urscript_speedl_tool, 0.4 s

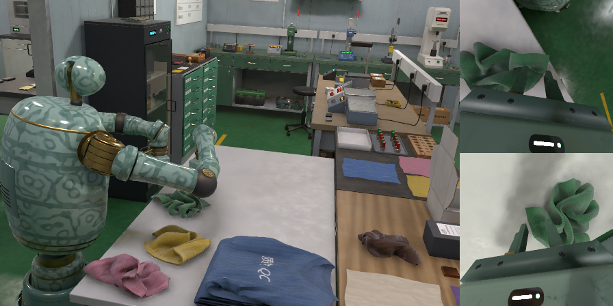R -69 719 1598, 0 100 0, -72 0 -70, 36. L -245 721 1631, 0 100 -1, -52 1 86, 34. Base. Camera 1599, 2 34 94, 100 -5 0

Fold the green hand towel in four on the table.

speedl(in_tool([0.002, 0.001, 0.081, 0.00, 0.00, 0.00]), a=5) # right
rq_move(173) # right
speedl(in_tool([-0.001, 0.002, 0.079, 0.00, 0.00, 0.00]), a=5) # left
rq_move(177) # left
set_base([0.000, 0.000, 0.000])
